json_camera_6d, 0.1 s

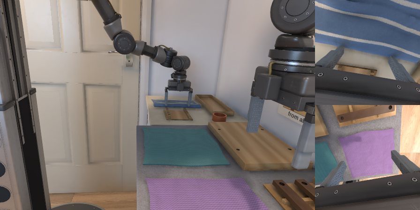R 200 62 353, -5 95 30, 14 31 -94, 110. L 105 -8 1066, -5 95 30, 100 3 7, 108. Base. Camera 335, 5 -95 -30
{"right": {"position": [0.200, 0.062, 0.353], "rotation": [0.988, 0.004, 0.154, 0.145, 0.307, -0.941], "gripper": 0.110}, "left": {"position": [0.105, -0.008, 1.066], "rotation": [-0.059, -0.307, 0.950, 0.997, 0.030, 0.071], "gripper": 0.108}, "base": [0.000, 0.000, 0.000]}

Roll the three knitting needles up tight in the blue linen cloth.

{"right": {"position": [0.200, 0.061, 0.353], "rotation": [0.988, 0.004, 0.154, 0.145, 0.307, -0.941], "gripper": 0.110}, "left": {"position": [0.106, -0.015, 1.062], "rotation": [-0.059, -0.305, 0.950, 0.997, 0.031, 0.071], "gripper": 0.108}, "base": [0.000, 0.000, 0.000]}
